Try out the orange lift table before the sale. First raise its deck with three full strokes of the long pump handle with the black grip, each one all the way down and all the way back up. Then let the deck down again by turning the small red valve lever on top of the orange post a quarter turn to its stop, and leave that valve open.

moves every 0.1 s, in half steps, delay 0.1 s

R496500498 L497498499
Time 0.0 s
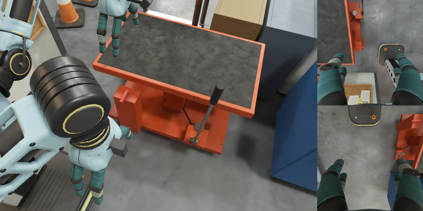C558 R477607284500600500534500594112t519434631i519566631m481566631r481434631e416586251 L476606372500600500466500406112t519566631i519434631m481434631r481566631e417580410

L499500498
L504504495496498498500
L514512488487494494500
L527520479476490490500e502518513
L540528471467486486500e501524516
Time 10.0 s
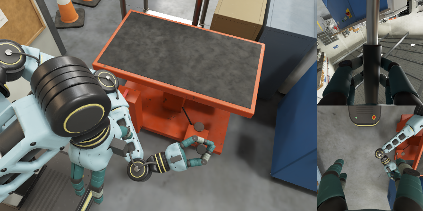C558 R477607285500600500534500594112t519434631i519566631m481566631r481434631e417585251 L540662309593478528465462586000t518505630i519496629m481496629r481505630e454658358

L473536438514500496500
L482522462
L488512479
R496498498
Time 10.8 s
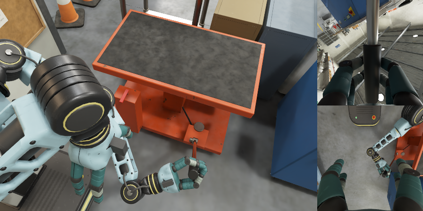C558 R477607285500600500534500594112t519434631i519566631m481566631r481434631e417585251 L536667299593473525465456583000t518505631i519496629m481496629r481505630e452660350

hold
hold
hold
hold
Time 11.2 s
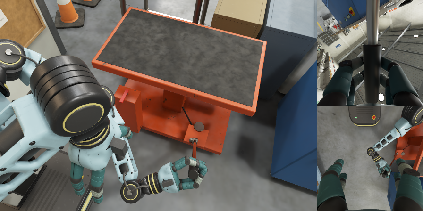C558 R477607285500600500534500594112t519434631i519566631m481566631r481434631e417585251 L536667299593473525465456583000t518505631i519496629m481496629r481505630e452660351

hold
Lr500463470
hold
hold
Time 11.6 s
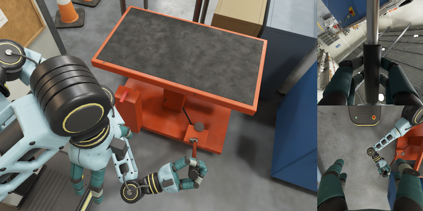C558 R477607285500600500534500594112t519434631i519566631m481566631r481434631e417585251 L536667299593473525465456583000t518505631i519496629m481496629r481505630e452660351

L492504488
hold
hold
L501490512494498502500
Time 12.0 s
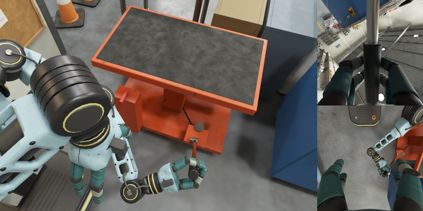C558 R477607285500600500534500594112t519434631i519566631m481566631r481434631e417585251 L536667299593473525465456583000t518505631i519496629m481496629r481505630e452660351

L510474537488498503500e512488540
L525454573480498506500t500471480r500462469e519478572
L532442599476500507500
L537440613474500508500
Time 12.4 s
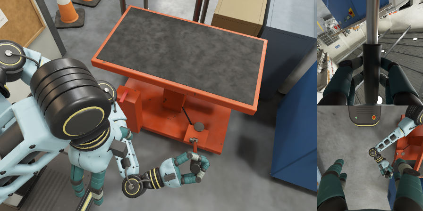C558 R477607284500600500534500594112t519434631i519566631m481566631r481434631e416586252 L539663307594478527466461586000t518505631i519496630m481496629r481505630e455657361

R496500498 L539442616474500508500
L540448618472498509500
L540454620472498509500
R496500498 L542460624472500509500
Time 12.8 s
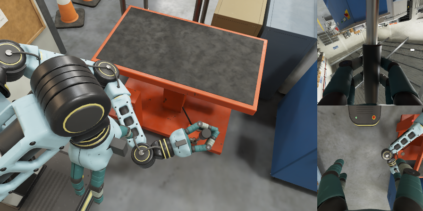C558 R477607284500600500534500594112t519434631i519566631m481566631r481434631e416586252 L547654328595488530468473591000t518505631i519496630m481496629r481505630e455652378

L541464622474500508500e485462578
L536472608477500508500
L528480589480500506500
L518486560486500504500
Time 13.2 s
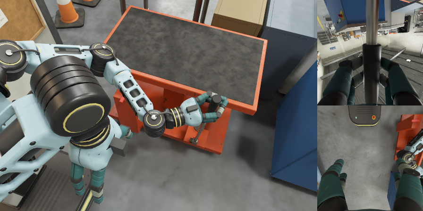C558 R477607285500600500534500594112t519434631i519566631m481566631r481434631e416586251 L554648349595497531469485594000t518505631i519496630m481496629r481505630e452646390

L510492532
L493498490500498500500
L480504453509498496500
L467514414517500493500i500537469
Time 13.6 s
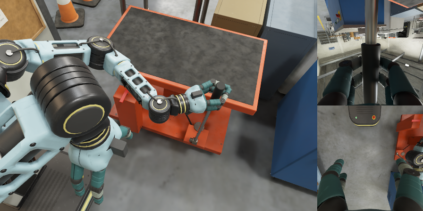C558 R477607284500600500534500594112t519434631i519566631m481566631r481434631e416586251 L556647354595500531469489594000t518505631i519496630m481496629r481505630e451645392

L456522385523500492500
L451532369525500491500e520534419
L449538366527500489500e519534410
L450544368527500489500e513532405
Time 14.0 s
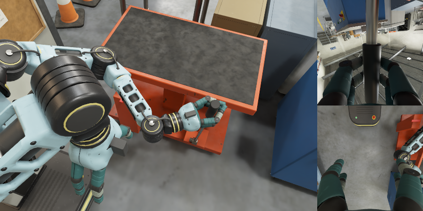C558 R477607285500600500534500594112t519434631i519566631m481566631r481434631e416585251 L550651338595492531468479592000t518505631i519496630m481496629r481505630e454650383

L449550370527500489500e507534399
L450556372527500489500
L453560375527500489500
L458556391523500492500
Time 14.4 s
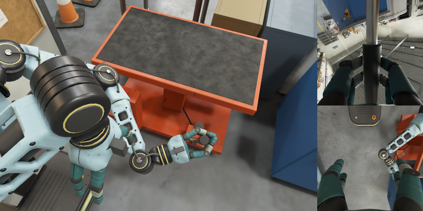C558 R477607285500600500534500594112t519434631i519566631m481566631r481434631e416586251 L541660313594480528466465587000t518505631i519496630m481496629r481505630e455657362

L464550411520500494500
L473536438514500496500
L483522463
L497498499498500501500
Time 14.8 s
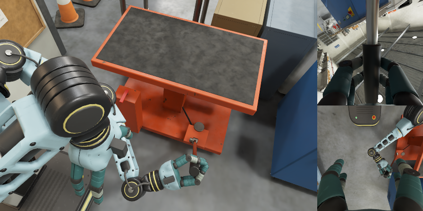C558 R477607284500600500534500594112t519434631i519566631m481566631r481434631e416586252 L536667299593473526464456582000t518505631i519496630m481496629r481505630e453660350

L508478533489502505500
L522458569481500508500
L531444597477500508500e516474593
L537440613474500508500
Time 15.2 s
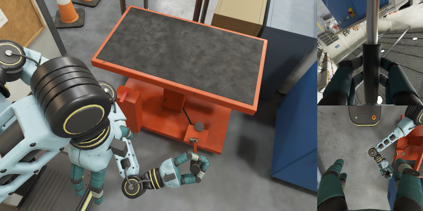C558 R477607284500600500534500594112t519434631i519566631m481566631r481434631e416586251 L539663306594478527466461585000t518505631i519496630m481496629r481505630e455658361

L540442618472500509500
L542448621472500509500
L541452622472500509500
L542458624472500509500
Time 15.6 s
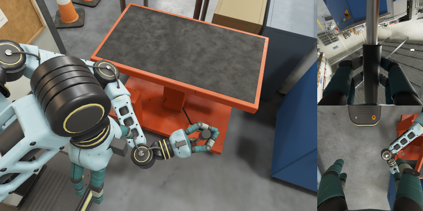C558 R477607285500600500534500594112t519434631i519566631m481566631r481434631e416586251 L547654327595488530468473591000t518505631i519496630m481496629r481505630e454652378

L542464624474498508500
L537472610477498508500e486466562
L528480589480500506500e487470549
L520486562486500504500
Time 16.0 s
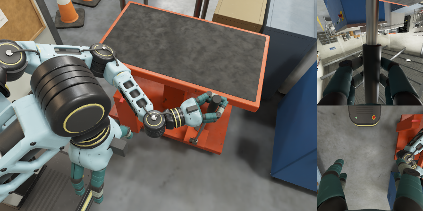C558 R477607285500600500534500594112t519434631i519566631m481566631r481434631e416586251 L554648348595497531469485594000t518505631i519496630m481496629r481505630e452646390

L508492533
L493498490500500500500
L480504453508500497500
L467514414517500493500
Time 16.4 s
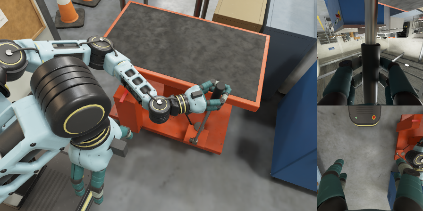C558 R477607284500600500534500594112t519434631i519566631m481566631r481434631e416585251 L556648353595500531469488594000t518505631i519496630m481496629r481505630e451646391

L456522385522500490500
L451530369527500489500
L450536368527498489500e519534410
L450544368527500489500
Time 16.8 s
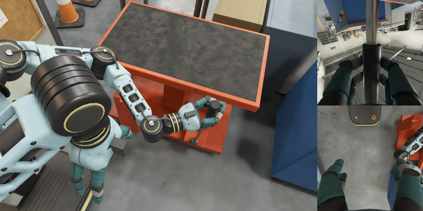C558 R477607285500600500534500594112t519434631i519566631m481566631r481434631e417585251 L549651335595491530468477592000t518505631i519496630m481496629r481505630e454652379

L451550369527500489500
L450556372527500489500
L454560377526500492500
L458558391523500492500
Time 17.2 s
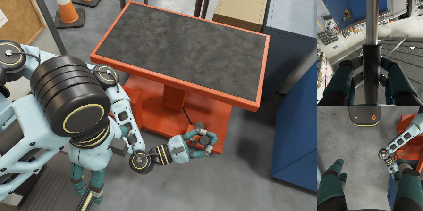C558 R477607285500600500534500594112t519434631i519566631m481566631r481434631e416586252 L541660313594480528466464587000t518505631i519496630m481496629r481505630e455657362

L464550411520500494500
L473536438514500496500
L483522463
L498498501498502501500
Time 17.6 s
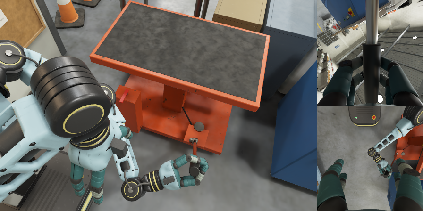C558 R477607284500600500534500594112t519434631i519566631m481566631r481434631e416586252 L536667299593473526464456582000t518505631i519496630m481496629r481505630e453660350

L510478532491502504500
L522458569482500505500e515480569
L533444596476500507500
L538440614472500509500
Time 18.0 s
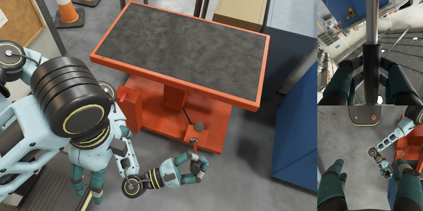C558 R477607284500600500534500594112t519434631i519566631m481566631r481434631e416585251 L539663306594477527466460585000t518505631i519496630m481496629r481505630e455657361

L540442618472500509500
L541448622472498509500
L541452622472498509500
L542458624472500509500e489462584
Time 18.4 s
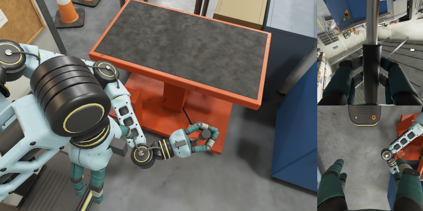C558 R477607285500600500534500594112t519434631i519566631m481566631r481434631e417585251 L547654327595488530468473591000t518505631i519496630m481496629r481505630e454652378

L542464624474500508500t501472481i500536470m500536471r500463470
L537472610476500507500t501483489i500525482m500525483r500474482
L530478591480500506500t500506498i500498497m500498498r500501497
L520486562486500504500t500523500i500477501m500477501r500522501
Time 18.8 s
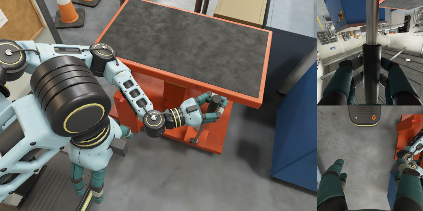C558 R477607285500600500534500594112t519434631i519566631m481566631r481434631e417585251 L554648348595497531469485594000t519506631i519496630m481495629r481505630e452646390

L511490538491500504500t500524501i500474502m500475502r500526501
L502494518t500522501r500525501
Lt500509500r500512500
Lt500502500r500504500
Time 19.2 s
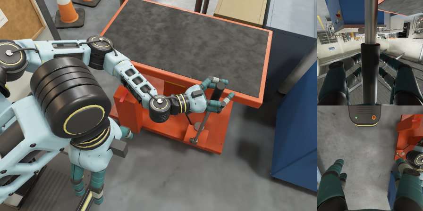C558 R477607284500600500534500594112t519434631i519566631m481566631r481434631e416585251 L557647355595501531470490595042t518531631i519473631m481473631r481529631e451645393

Lt500498500r500499500
hold
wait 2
L474498491
L449498481
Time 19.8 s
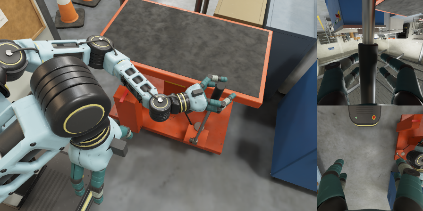C558 R477607284500600500534500594112t519434631i519566631m481566631r481434631e417585251 L557647355595501531469490595044t518530631i519471631m481470631r481530631e451645393

L428496471500498500500
L418498468498496501500
L420504474495488503500
L422512485489478505500
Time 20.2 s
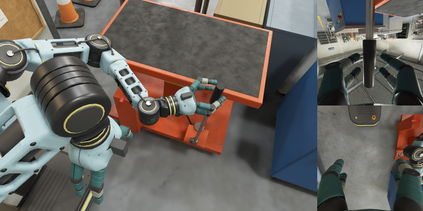C558 R477607284500600500534500594112t519434631i519566631m481566631r481434631e417585251 L545647351595502532468490594044t518530631i519470631m481470631r481530631e448646396

L414530497484468508500e502522482
L403546510482464509500e497524485
L394560521483464511500
L390568530483464511500
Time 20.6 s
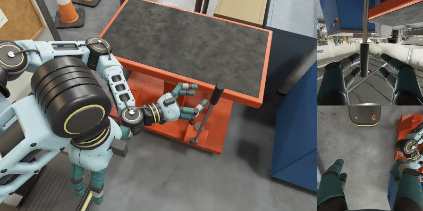C558 R477607284500600500534500594112t519434631i519566631m481566631r481434631e417585251 L529653351588510547453496588044t518530631i519470631m481470631r481530631e447650394

L392572536485466510500
L396576539484468508500e465540509
L400578541486470507500e436574502
L402580544487472509500e407598495
